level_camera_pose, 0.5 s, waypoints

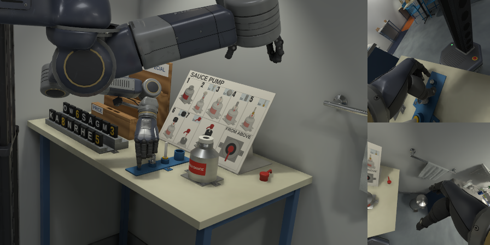R 182 154 1135, 0 100 0, 98 0 22, 96, tips 15 -12 123, 21 106 124, 4 106 125, -13 107 122, -28 104 102. L -95 553 1375, 0 100 0, -5 0 100, 20, tips 15 -21 124, 15 -69 125, 6 -43 74, -10 -41 66, -21 -39 59. Base. Camera 589, 2 29 96, 100 -8 0
R546538534500600500598500522096t500500500i500500500m500500500r500500500l500500500 L476638594500600500495500600020t500500500i500500500m500500500r500500500l500500500 B500500500

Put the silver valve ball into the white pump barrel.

R545538533500600500598500522096 L476640594500600500495500600009t500493500i500509500
